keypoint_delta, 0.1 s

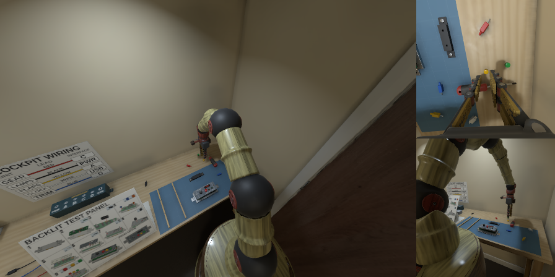R -29 848 664, 0 100 -1, -42 1 91, 22. Base. Camera 1771, 0 71 71, 100 0 0

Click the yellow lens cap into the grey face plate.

R500507497499500503499500503 B500500500
